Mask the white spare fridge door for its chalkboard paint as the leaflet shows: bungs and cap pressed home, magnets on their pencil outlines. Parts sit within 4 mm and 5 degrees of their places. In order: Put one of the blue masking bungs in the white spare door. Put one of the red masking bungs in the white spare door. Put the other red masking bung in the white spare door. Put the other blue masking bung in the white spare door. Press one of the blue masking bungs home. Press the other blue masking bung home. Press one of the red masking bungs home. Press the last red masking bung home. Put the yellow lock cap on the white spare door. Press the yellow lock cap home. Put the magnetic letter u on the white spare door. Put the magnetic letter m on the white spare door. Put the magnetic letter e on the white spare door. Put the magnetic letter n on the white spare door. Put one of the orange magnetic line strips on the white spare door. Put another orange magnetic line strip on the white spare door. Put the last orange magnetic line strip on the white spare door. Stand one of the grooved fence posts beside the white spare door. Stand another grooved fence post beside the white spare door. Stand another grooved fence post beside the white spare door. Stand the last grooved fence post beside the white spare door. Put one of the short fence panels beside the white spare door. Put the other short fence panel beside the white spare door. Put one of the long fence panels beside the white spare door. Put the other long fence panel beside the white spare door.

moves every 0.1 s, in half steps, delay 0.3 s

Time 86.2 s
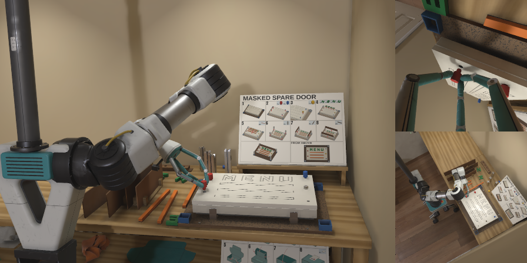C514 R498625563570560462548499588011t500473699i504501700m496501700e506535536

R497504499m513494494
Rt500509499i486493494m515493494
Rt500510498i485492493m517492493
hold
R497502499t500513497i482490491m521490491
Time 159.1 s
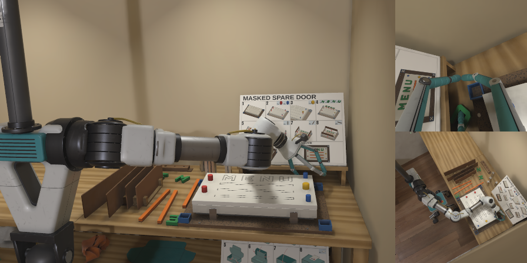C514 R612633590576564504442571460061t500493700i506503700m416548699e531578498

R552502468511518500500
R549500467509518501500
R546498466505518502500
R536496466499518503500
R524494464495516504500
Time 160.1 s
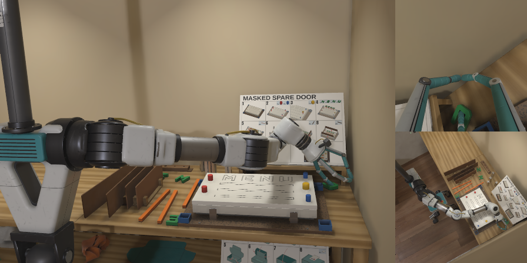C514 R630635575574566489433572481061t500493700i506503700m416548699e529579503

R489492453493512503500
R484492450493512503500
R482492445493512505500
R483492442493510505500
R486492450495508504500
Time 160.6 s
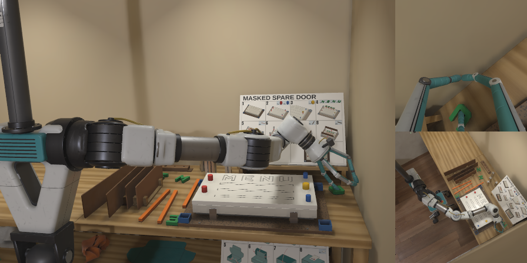C514 R629634562570567476429568484061t500493700i506503700m416548699e531578500

R490484470496506502500
R494474490
R497454497
R497440499e502478510
R497430499
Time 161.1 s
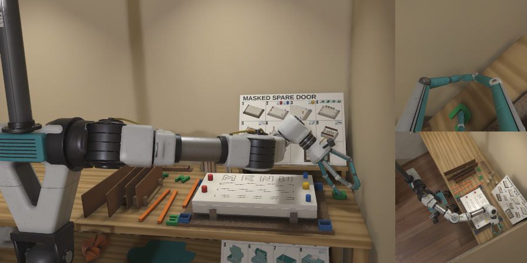C514 R627631553567568470427566486061t500493700i506503700m416548699e532576494

R496430500
R492442501
R486458502
R471474503
R457486507
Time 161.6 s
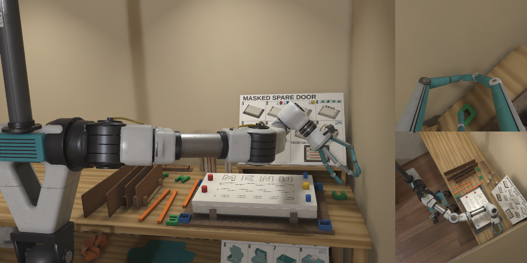C514 R627619554567568470426566486061t500493700i506503700m416548699e533571494

R450492510
R454496508
R467496505
R481498501
hold
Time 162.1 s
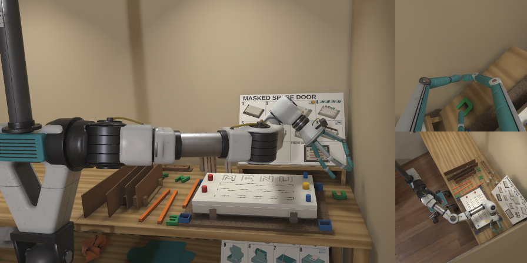C514 R619616555567568470427566486061t500493700i506503700m416548699e534571492

hold
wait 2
R495496498
R493496499 B500498500
R489496500 B500496500
R489498500 B500495500
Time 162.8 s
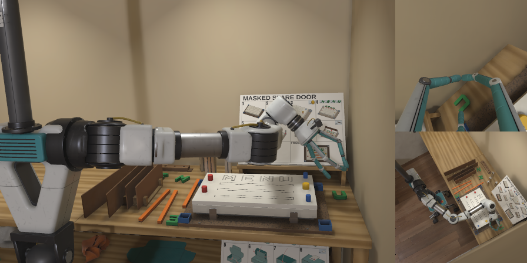C514 R617616556567568470426566486061t500493700i506503700m416548699e534571492

R487498501 B500494500
R481496501 B500493500
R477496503 B500492500
R476498504 B500490500
R472496505 B500489500
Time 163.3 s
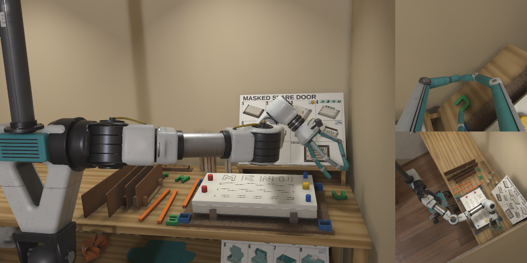C514 R618616556567568470427566486061t500493700i506503700m416548699e536571491

R470498506 B500488500
R467496505 B500488500
R465496504 B500487500
R463496504 B500486500
R462496507 B500485500
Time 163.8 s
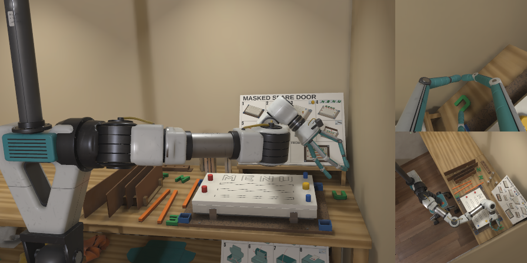C514 R618616556567568470427566486061t500493700i506503700m416548699e541571490

R460498508 B500484500
R458498509 B500483500
R457498507 B500483500
R457496507 B500484500
R457496507 B500484499
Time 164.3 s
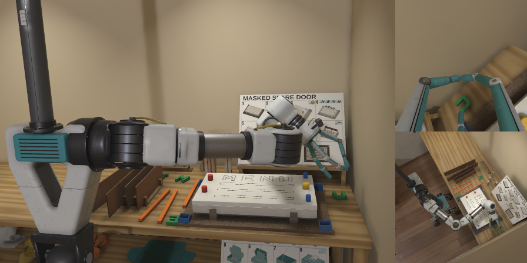C514 R618616556567568470427567486061t500493700i506503700m416548699e550572487

R456494509 B500483499
R456496507 B500483500
R458498509 B500483500
R457496507 B500484500
R459496506 B500484500
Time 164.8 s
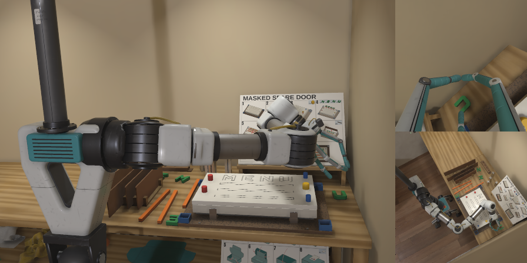C514 R618616555567568470427566486061t500493700i506503700m416548699e557572486

R459496506 B500484500
R462496507 B500485500
R464498506e498496512 B500486500
R464496506e499488509 B500487500
R466496506e501480508 B500488500
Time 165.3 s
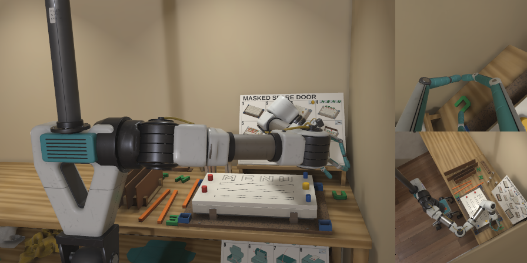C514 R619616555567568470427566486061t500493700i506503700m416548699e567573485

R469496504e501478508 B500489500
R471496503e501476508 B500489500
R474496504e500480506 B500490500
R477496503e500486504 B500492500
R479498502e500488504 B500493500
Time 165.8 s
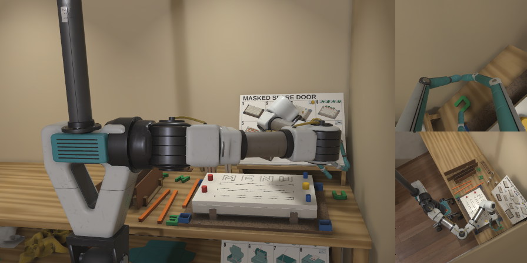C514 R618616555567568470427567486061t500493700i506503700m416548699e572571485

R481496501e500490504 B500494500
R486496502e500492504 B500496500
Re500492504 B500497500
R492496501
hold
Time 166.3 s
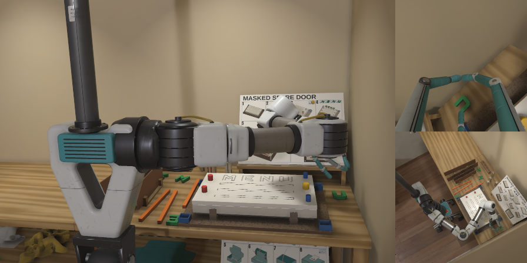C514 R618616555567568470427566486061t500493700i506503700m416548699e577567485

hold
hold
hold
hold
Rt500494499m502499500
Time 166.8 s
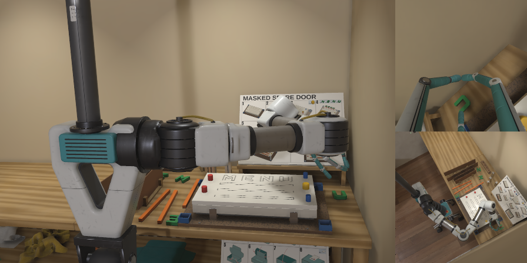C514 R618616556567568470426566486061t500493700i506503700m416548699e577566486

Rt500489501m515491505
Rt500487502m516491505
Rt500485503m517491505
Rt500486502m517491504
Rt500488501m517490503
Rt500489500m517490502
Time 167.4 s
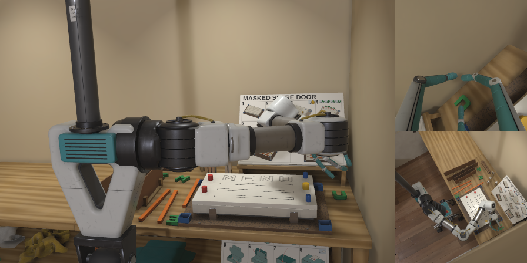C514 R618616556567568470426566486058t500478702i506503700m433539704e577566486

Rt500489499m517490501
Rt500489499m517490500
Rt500489499m517490499
Rt500488499m516490499
Rt500488499m516490498
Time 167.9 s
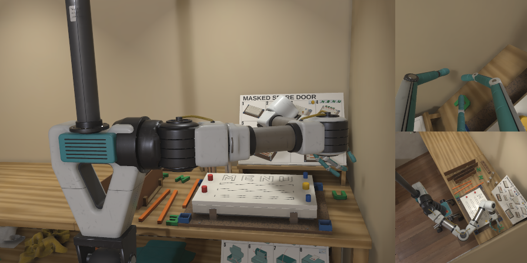C514 R618616556567568470426566486051t500459702i506503700m460523708e577566486

Rt500488498m516491497
Rm514492497
Rm511494496
Rm508496496
Rm505497497
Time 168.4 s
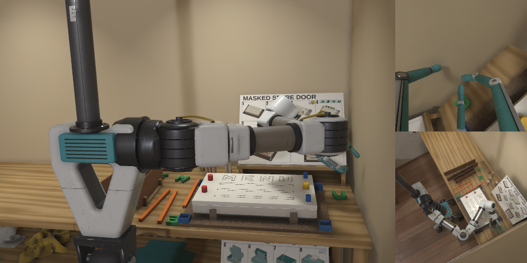C514 R618616555567568470426566486044t500441700i506503700m483510705e577566486

Rm503498498
Rm502499499
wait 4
R496504506506502510500
R496514512513504521500
R498524520523506536500
R498534527528508547500
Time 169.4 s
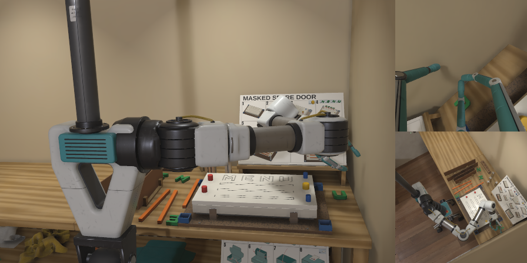C514 R618616556567568470426566486037t500439699i506503700m494504700e577566486

R496540532534510555500
R497544536535512559500
R497546536534514562500
R499548535531514561500
R500554532527510549500
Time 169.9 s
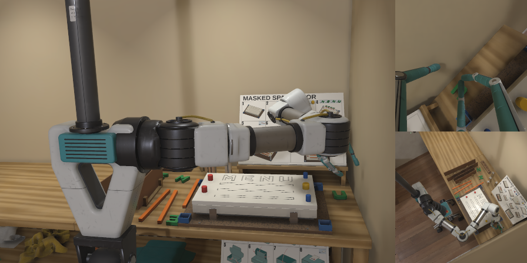C514 R616623561545587479411546499037t500439699i506503700m494504700e578565484

R503558527522508537500
R503554518513504521500
R505544511506502510500
R502526506
hold
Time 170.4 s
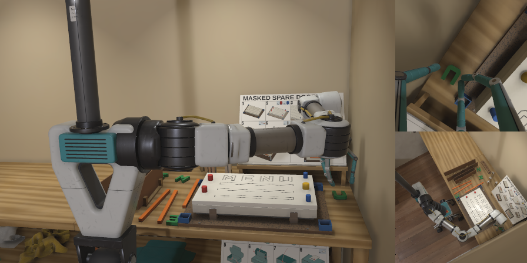C514 R614636570505600497401505513037t500439699i506503700m494504700e578567485

R497500497
hold
hold
R496510500
R493522499e499504507
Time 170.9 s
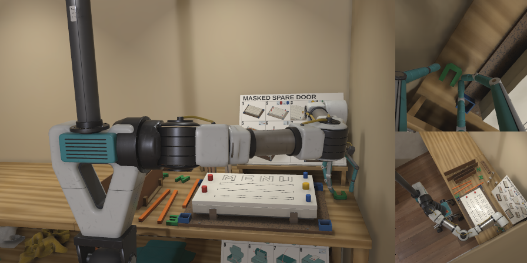C514 R615643572500600500401500514037t500439699i506503700m494504700e577569486

R493528499500502500500
R497524497
R499512498
R499504498
hold
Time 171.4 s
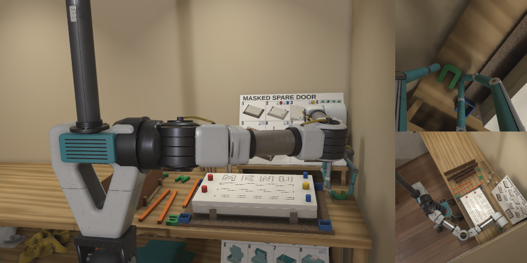C514 R614646572500600500401500515037t500439699i506503700m494504700e577569486

hold
Rt500506500i496498500m504497500
hold
Rt500506501
Rt500505500
Rt500505500m503499499
